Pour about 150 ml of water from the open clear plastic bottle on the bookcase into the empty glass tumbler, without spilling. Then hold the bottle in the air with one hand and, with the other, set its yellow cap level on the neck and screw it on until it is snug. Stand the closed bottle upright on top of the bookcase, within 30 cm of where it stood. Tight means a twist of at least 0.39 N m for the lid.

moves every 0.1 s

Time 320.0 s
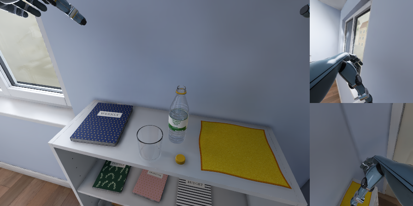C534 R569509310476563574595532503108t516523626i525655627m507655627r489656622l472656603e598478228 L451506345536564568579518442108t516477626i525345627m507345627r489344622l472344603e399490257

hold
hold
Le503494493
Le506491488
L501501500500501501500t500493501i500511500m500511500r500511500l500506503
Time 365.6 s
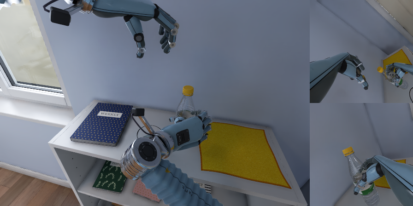C534 R525584352486544589598491520058t516551629i525624627m506626627r489625622l473621606e549602269 L499528352512595529404518480050t516444628i525378628m506377628r489377623l472374606e400514293

R500503500e501500500
hold
R500501499
hold
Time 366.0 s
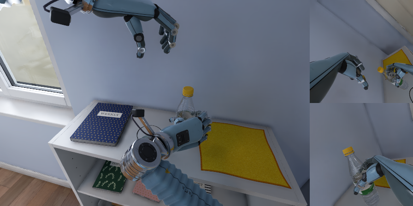C534 R525585352486544589598492520058t516551629i525624627m506626627r489625622l473621606e549602269 L499529352512595529404518480050t516444628i525378628m506377628r489377623l472374606e400514293

hold
R500501500t499509499i500491499m500494499r500498501
Rt500502500i500498500m500499500r500499500
Rt500500501i500501500m500501500r500501500l500502500
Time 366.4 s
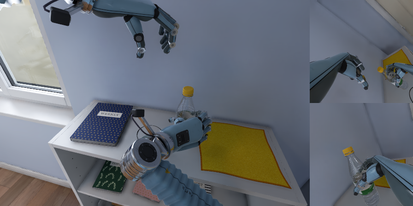C534 R525585352486544588598492520061t517549629i525626627m506627628r489625622l473621606e549602269 L499529352512595529404518480050t516444628i525378628m506377628r489377623l472374606e400514293

Rt500502500i500503500m500503500r500503500l500504500
Rt500496500i500508500m500508500r500508500l500509500
Rt499480497i499516499m500517500r500517501l500521500
Rt499472496i499518499m500517499r500516499l501519501
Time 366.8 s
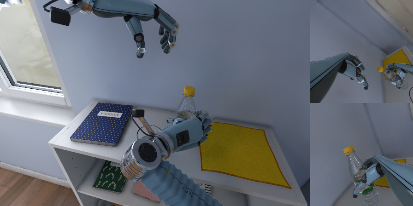C534 R525585352486545588598492520086t516537629i524639627m506641628r489639623l472639607e550602269 L499529352512595529404518480050t516444628i525378628m506377628r489377623l472374606e401514293

Rt500484498i500510500m500509499r500511499l501511501
Rt500497498i501502500m500501499r500503499
Rt500506501m500498500l499503499
R500499499t500506502l499503499
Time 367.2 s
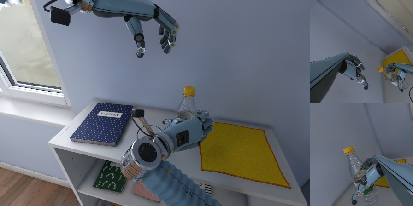C534 R525585352486545588598492520098t516530627i525645627m506645627r489645622l473646607e549602269 L499529352512595529404518480050t516444628i525378628m506377628r489377623l472374606e400514293

R501498496t500505500
R502496491t500503499
R503492484e498507492
R504488478e493512486
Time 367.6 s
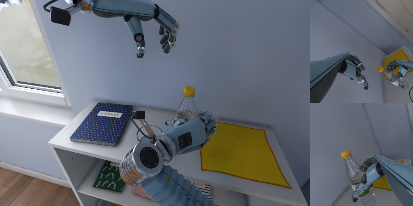C534 R526582347486545588598492520094t516534627i525645627m506644627r489645622l472648606e549604267 L499529352512595529404518480050t516444628i525378628m506377628r489377623l472374606e400514293

R505484472e493511486
R505480468
R506477466e493505492
R506476468e485507489
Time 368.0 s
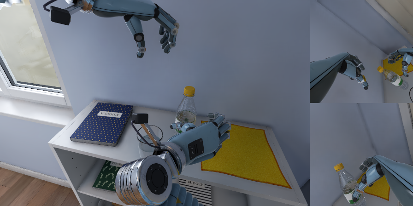C534 R528574334485545588598492520094t516534627i525645627m506644627r489645622l472648606e547607262 L499528352512595529404518480050t516444628i525378628m506377628r489377623l472374606e401514293

R504481475e483506490
R503488484e488503493
R502494493
hold
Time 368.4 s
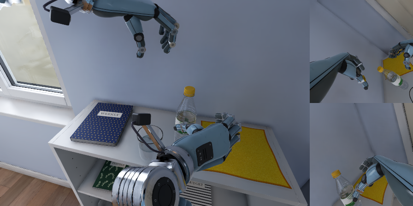C534 R529568327486545588598492520094t516534627i525645627m506644627r489645622l472648606e542609259 L499528352512595529404518480050t516444628i525378628m506377628r489377623l472374606e401514293

hold
hold
hold
R500500500
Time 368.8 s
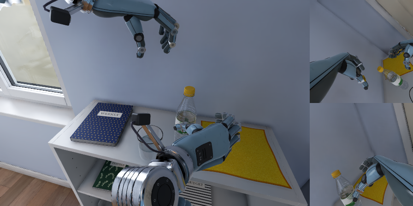C534 R529568327486545588598492520094t516534627i525645627m506644627r489645622l472648606e542609259 L499528352512595529404518480050t516444628i525378628m506377628r489377623l472374606e401514293

hold
hold
hold
hold
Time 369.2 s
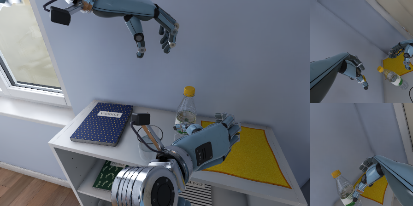C534 R529568327486545588598492520094t516534627i525645627m506644627r489645622l472648606e542609259 L499528352512595529404518480050t516444628i525378628m506377628r489377623l472374606e401514293

hold
hold
hold
hold
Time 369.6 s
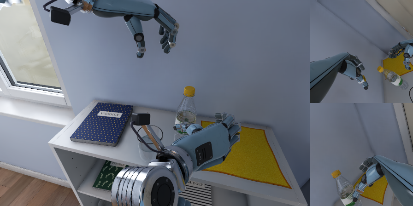C534 R529568327486545588598492520094t516534627i525645627m506644627r489645622l472648606e542609259 L499528352512595529404518480050t516444628i525378628m506377628r489377623l472374606e401514293

hold
hold
hold
hold
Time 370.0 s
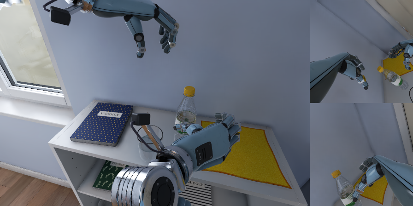C534 R529568327486545588598492520094t516534627i525645627m506644627r489645622l472648606e542609259 L499528352512595529404518480050t516444628i525378628m506377628r489377623l472374606e401514293

done
